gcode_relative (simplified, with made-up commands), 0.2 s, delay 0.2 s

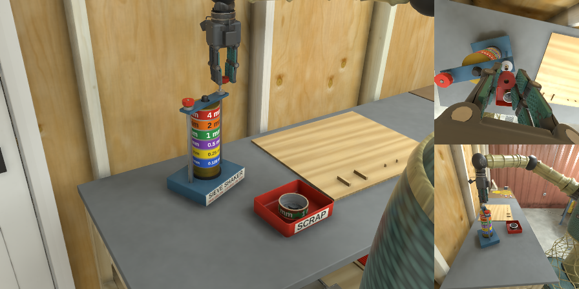R 896 -90 330, -1 0 -100, -6 -100 0, 29. Camera -89 432 718, 78 -40 -48, -46 -89 0

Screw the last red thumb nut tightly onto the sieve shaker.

G91 G1 X1.7 Y1.0 Z-2.2 A0.0 B0.0 C0.0 S19.2
